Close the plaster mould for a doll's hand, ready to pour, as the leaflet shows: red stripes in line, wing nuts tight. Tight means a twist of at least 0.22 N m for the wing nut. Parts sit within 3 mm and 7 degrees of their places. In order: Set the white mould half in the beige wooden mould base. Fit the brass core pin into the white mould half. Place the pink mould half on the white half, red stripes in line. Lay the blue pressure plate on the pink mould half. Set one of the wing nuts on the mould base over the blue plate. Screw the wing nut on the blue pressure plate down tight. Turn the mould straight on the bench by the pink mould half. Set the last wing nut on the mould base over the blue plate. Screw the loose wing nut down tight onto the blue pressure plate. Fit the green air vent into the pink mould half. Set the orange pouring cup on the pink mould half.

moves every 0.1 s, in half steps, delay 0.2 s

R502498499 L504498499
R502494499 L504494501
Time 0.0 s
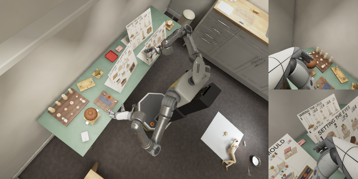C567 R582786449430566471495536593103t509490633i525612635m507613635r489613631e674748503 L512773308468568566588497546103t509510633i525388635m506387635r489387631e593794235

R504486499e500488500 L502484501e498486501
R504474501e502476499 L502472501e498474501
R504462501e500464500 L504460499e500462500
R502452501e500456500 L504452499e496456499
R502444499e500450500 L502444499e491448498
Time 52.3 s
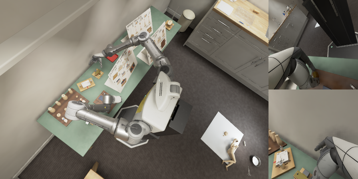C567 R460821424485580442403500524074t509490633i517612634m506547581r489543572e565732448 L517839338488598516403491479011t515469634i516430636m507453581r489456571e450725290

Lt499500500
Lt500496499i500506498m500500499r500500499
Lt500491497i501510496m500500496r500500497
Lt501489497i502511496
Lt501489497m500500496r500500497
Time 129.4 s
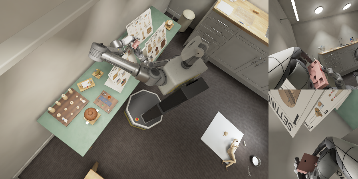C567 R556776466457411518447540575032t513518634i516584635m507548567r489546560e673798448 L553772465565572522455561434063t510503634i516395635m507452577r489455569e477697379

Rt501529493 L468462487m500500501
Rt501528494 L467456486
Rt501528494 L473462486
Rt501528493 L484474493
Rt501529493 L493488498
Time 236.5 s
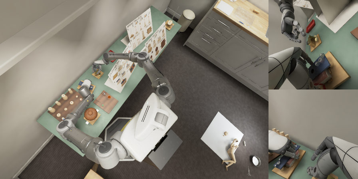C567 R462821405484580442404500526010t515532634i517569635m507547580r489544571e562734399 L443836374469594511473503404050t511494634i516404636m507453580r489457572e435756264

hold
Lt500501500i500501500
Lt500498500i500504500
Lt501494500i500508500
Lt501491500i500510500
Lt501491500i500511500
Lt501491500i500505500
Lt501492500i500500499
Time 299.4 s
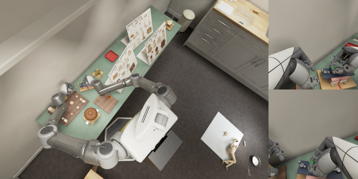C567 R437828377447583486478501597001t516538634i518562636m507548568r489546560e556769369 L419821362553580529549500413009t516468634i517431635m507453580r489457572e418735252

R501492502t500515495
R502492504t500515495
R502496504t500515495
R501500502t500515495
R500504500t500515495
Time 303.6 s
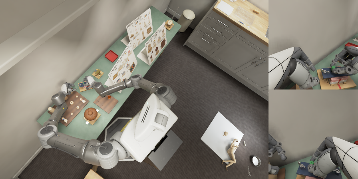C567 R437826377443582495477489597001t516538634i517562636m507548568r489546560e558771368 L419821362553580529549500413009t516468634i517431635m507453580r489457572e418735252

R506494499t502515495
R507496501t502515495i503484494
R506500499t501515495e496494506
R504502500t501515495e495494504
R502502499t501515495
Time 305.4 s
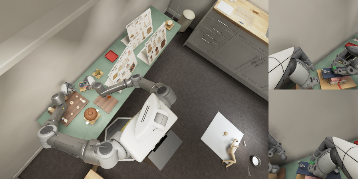C567 R438825376443582495477489597001t516538634i518562636m507548568r489546560e558771368 L419821363553580529549500413009t516468634i517431635m507453580r489457572e418735252

R502504499t501515495
Rt501515495
Rt501515495
Rt501515495
Rt501515495
Rt501515495
Rt501515495
Rt501515495
R503498501t501515495
Rt501515495
Rt501515495
Rt501515495
Rt501515495
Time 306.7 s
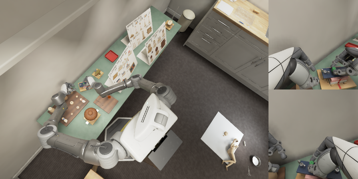C567 R438827376443582495477489597001t516538634i518562636m507548568r489546560e558771368 L419821362553580529549500413009t516468634i517431635m507453580r489457572e418735252

Rt501515495
R502500499t501515495
R502502499t501515495
R504504498t501515495
R504504500t501515495
R503504501t501515495
Rt501515495
Rt501515495
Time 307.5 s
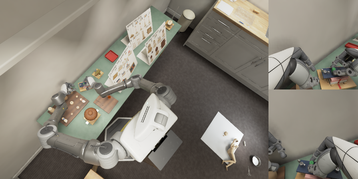C567 R438828376443582496477489597001t516538634i518562636m507548568r489546560e558771367 L419821362553580529549500413009t516468634i517431635m507453580r489457572e418735252

Rt501515495
Rt501515495
Rt501515495
R504500498t501515495
R504494498t501515495
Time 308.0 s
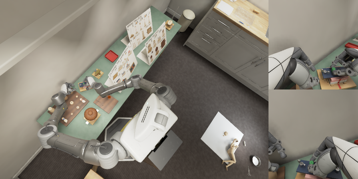C567 R438828377443582495477489597001t516538634i518562636m507548568r489546560e558771367 L419821362553580529549500413009t516468634i517431635m507453580r489457572e418735252

R502492499t501515495
R500494500t501515495
Rt501515495
R500500500t501515495
R500502500t501515495
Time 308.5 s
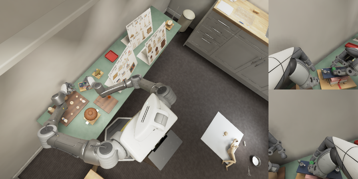C567 R438827376443582495477489597001t516538634i518562636m507548568r489546560e558771367 L419821363553580529549500413009t516468634i517431635m507453580r489457572e418735252

R502504499t501515495
Rt501515495
Rt501515495
Rt501515495
Rt501515495
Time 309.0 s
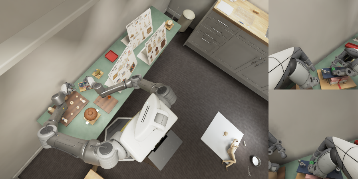C567 R437828376443582496477489597001t516538634i518562636m507548568r489546560e558772367 L419821362553580529549500413009t516468634i517431635m507453580r489457572e418735252

Rt501515495
R502498499t501515495
R502494499t501515495
R502490499t501515495
R504492498t501515495
Rt501515495
R504502498t501515495
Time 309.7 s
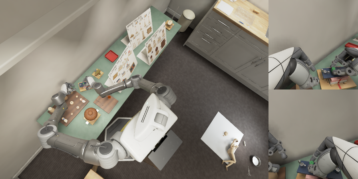C567 R437827376443582495477489597001t516538634i518562636m507548568r489546560e558772367 L419821363553580529549500413009t516468634i517431635m507453580r489457572e418735252

R502504499t501515495
R502504499t501515495
R502502499t501515495
Rt501515495
Rt501515495
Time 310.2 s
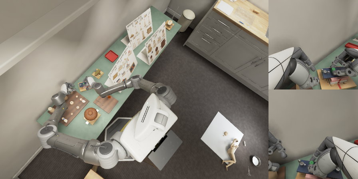C567 R438828376443582496477489597001t516538634i518562636m507548568r489546560e558772367 L419821362553580529549500413009t516468634i517431635m507453580r489457572e418735252

Rt501515495
Rt501515495
R502502499t501515495
R503506501t501515495e492496501
R503508501t501515495
Rt501515495
Rt501515495
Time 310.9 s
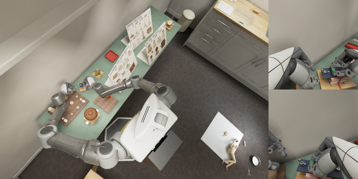C567 R438829376443582496477489597001t516538634i518562636m507548568r489546560e558772367 L419821362553580529549500413009t516468634i517431635m507453580r489457572e418735252

Rt501515495
Rt501515495
Rt500507498i501492497
Rt500499500i500499500
Ri500501500
hold
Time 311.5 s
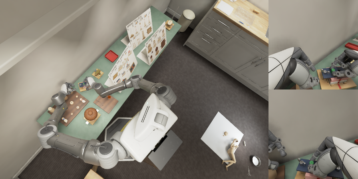C567 R438829376443582495477489597001t516538634i518562636m507548568r489546560e557772367 L419821362553580529549500413009t516468634i517431635m507453580r489457572e418735252

Rt500499500i500501500
hold
Rt499495500i499505499m500500501r500500501
Rt499491500i499509499m500499505r500498505
Rt498490500i499507499m500499504r500499506
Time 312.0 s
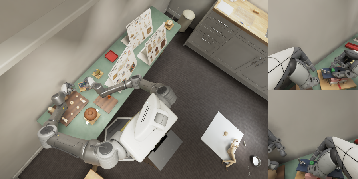C567 R438829376443582495477489597004t516536634i518565636m507548568r489546560e557772367 L419821362553580529549500413009t516468634i517431635m507453580r489457572e418735252

Rt498491500i499503500m500499508r500499506
R504492498t499494501r500499506
R504478498t500501500m500500505
R506468499t501505500r500499503
R509466500t501505500i500499500m500500502
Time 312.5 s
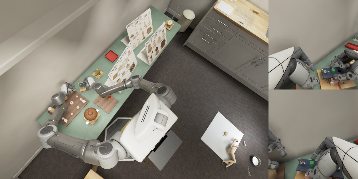C567 R438829376443582495477489597018t514525634i516572635m507547576r489544568e558772367 L419821363553580529549500413009t516468634i517431635m507453580r489457572e418735252

R510476502m500500502r500500501
R507486501
hold
hold
hold
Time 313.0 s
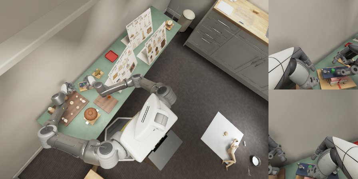C567 R439823377443582496477489597012t515530634i516571635m507547580r489544571e560771369 L419821362553580529549500413009t516468634i517431635m507453580r489457572e418735252

R502476499e494488511 L502476499t500503500i500497500
R502450499e496482521 L506452499t499507500i500493500
R503418501e498474529 L520422496500498500500t499509500i500490500
R504398500e498470534 L541414488500496500500t498510500i499490500
R503380501500498500500e493462538 L575434482500492500500t499506500
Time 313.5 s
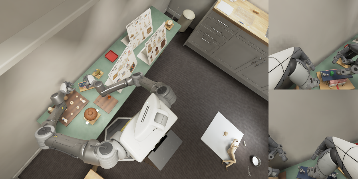C567 R439816377443582496477489597012t515530634i516571635m507547580r489544571e560769371 L419815362553580530549500413016t515472634i517427635m507453580r489457572e416732251

R503376501e489456540 L607468475500488500500i500497500
R507374506499492498500e494448546 L622490470500488500500
R512376512499484498500e506440554 L625496471500488500500
R522388530497468499500e533426571 L627500470500488500500
R530406544497452497500e560412581 L628500472500486500500
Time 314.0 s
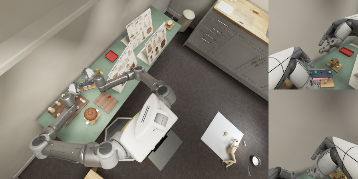C567 R440786377443582493473489596012t515530634i516571635m507547580r489544571e559759381 L442803357549580534557500418027t514480634i516418635m507453580r489457572e413730239

R539442553494440496500e581404578 L629500471498486501500
R545474557494434496500e583400568 L628500472498488501500
R546492559492434497500e570388559 L625502471501488502500
R542494556493434499500e543366553 L620504471501488502500
R532492547493446499500e510358542 L595510478500490500500
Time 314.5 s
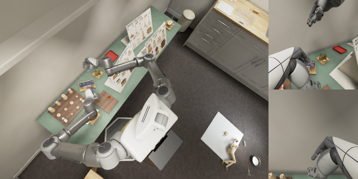C567 R448771388456583466432494573012t515530634i516571635m507547580r489544571e574738400 L473803350544581539567500426028t514480634i516418635m507453580r489457572e421747236

R528494543496458500500 L569518483500494500500
R521496539497466499500e478406514 L553520486500496500500
R521500537497466497500e479466503 L548524485500496500500
R524516535497458497500e471532493 L543540488500496500500
R528532534497452497500 L537556490498496501500
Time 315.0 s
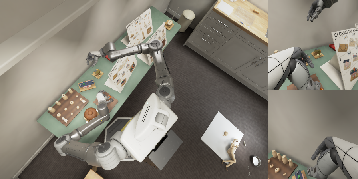C567 R456771399475582448408497539012t515530634i516571635m507547580r489544571e578708409 L494807346540581543572501431028t514480634i516418635m507453580r489457572e433763240

R526554528495458498500 L525566493
R518572521497468499500 L513570494
R511586510499478498500 L504564494e522520490
R507584506499486498500 L500552496e515512495
R505580502499492498500 L501532497e508506499
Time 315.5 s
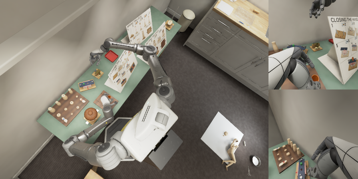C567 R463783406495580440400499507012t515530634i516571635m507547580r489544571e570720405 L500822344539582543574501433028t514480634i516418635m507453580r489457572e444773238

R503576501
R504574500502498499500 L501500497
R504572498
R501570497
R501572497
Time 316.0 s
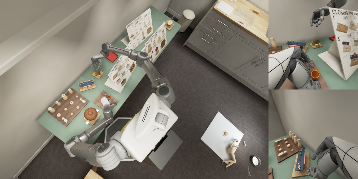C567 R464802407499579439400500501012t515530634i516571635m507547580r489544571e560733398 L501828344539581543574501432028t514480634i516418635m507453580r489457572e446775237

R499562498
R500550496
R500530496
hold
R503498497
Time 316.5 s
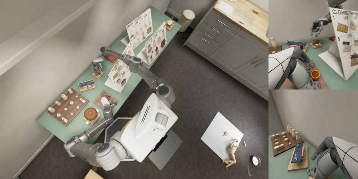C567 R464821407499579439400500501012t515530634i516571635m507547580r489544571e548741389 L500828344539581543574501432028t514480634i516418635m507453580r489457572e446774237

hold
hold
hold
R502494495
R503492492
hold
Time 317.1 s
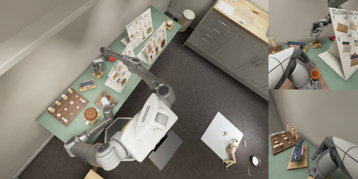C567 R464822407499580439400500501012t515530634i516571635m507547580r489544571e546742388 L500828344539581543574501432028t514480634i516418635m507453580r489457572e446774237

hold
R502496495
hold
L498502501
L497510508
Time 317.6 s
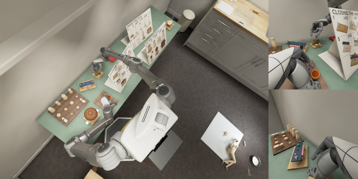C567 R464821407499580440400500501012t515530634i516571635m507547580r489544571e547742389 L500828344539581543574501432028t514480634i516418635m507453580r489457572e446774237

L497520517
L495526519
L495528518501498497500
L498526510e509506509
Re486492498 L498522501500500500500
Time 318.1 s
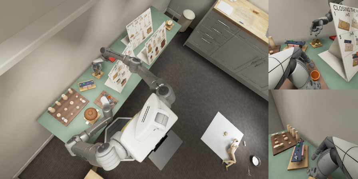C567 R464821407499580440400500501012t515530634i516571635m507547580r489544571e547742389 L500832347539581543574501432028t514480634i516418635m507453580r489457572e448775239

hold
L501502497
hold
hold
Lt501496500i500502500
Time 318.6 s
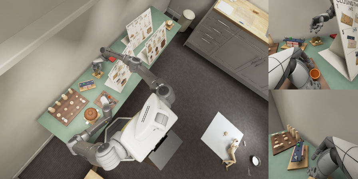C567 R463821407499580440400500501012t515530634i516571635m507547580r489544571e547741389 L499837349539581543574500433028t514480634i516418635m507453580r489457572e449776240

Lt501492500i500506500
Lt502490500i500509500
Lt501495500i500511500
Lt501496500i500505500
Lt500498499i500502499
Lt501492498i501505498m500500498r500500498
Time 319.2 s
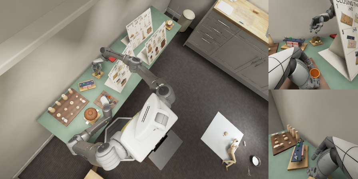C567 R463821407499580440400500501012t515530634i516571635m507547580r489544571e547741389 L499837349539581543574500433016t515472635i516427636m507453580r489457572e449776240

Lt501488497i501511497m500500496r500500497
Lt501487497i501512497r500500497
Lt501487497m500500496r500500497
Lt501487497i502512497m500500497r500500497
Lt501487497m500500497r500500497
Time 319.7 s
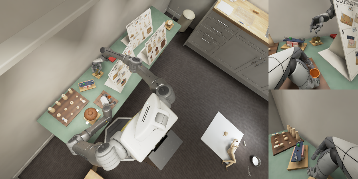C567 R463821407499580440400500501012t515530634i516571635m507547580r489544571e547741389 L499837349539581543574500433014t515470634i516427635m507453577r489457569e449776240

Lt501487497m500500497r500500497
L501492497t501488497m500500497r500499497
L501474497t500488497m500500497r500499497
L500448500t500488497m500500497r500499497
L496418502t500488497m500499497r500499498e467474515
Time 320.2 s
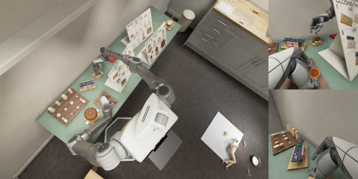C567 R463821407499580440400500501012t515530634i516571635m507547580r489544571e547741389 L499836349539581543574500433014t515470634i517427635m507453572r489456564e449776240

L488400507t500488497e455462522
L465400520t500488497r500498499e449450527
L438418534t500488497m500499499e444442527
L416448548t500488497e446442526
L402474554t500488497e453446523
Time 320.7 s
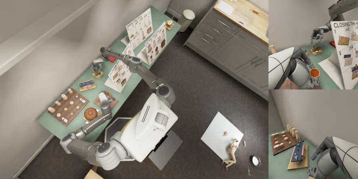C567 R464821407499580440400500501012t515530634i516571635m507547580r489544571e547741389 L496816350539581543574500433014t515470634i517427635m507452568r489454561e440769243

L396490557t500488497e461450520
L396494557t500488497e468454523
L395498555t500488497e474458525
L393498556t500488497e478460529
L396500557t500488497e484464533
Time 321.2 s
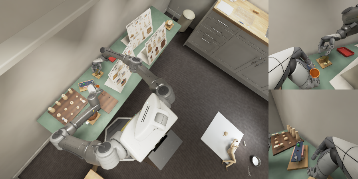C567 R463821407499580440400500501012t515530634i516571635m507547580r489544571e547741389 L469810366540581543574500432014t515470634i517427635m507451568r489453560e429756248

L404510551t500488497e494474536
L429534538t500488497e511500530
L457552521t500488497e525524522
L482556508t500488497e530534513
L496544500t500488497e526532508
